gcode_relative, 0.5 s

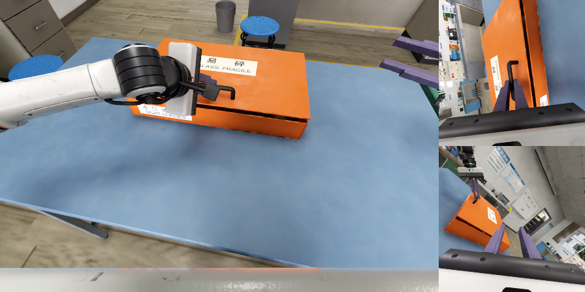R 565 -383 211, 59 81 0, 64 -47 61, 40. L 572 22 117, 69 -34 -64, -64 13 -76, 12. Base. Head 0 55. Camera 142 0 461, 57 0 -82, 0 -100 0

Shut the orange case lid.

T2 G91 G1 X-0.8 Y0.2 Z-6.9 A-0.2 B-0.5 C-0.2 S6.6
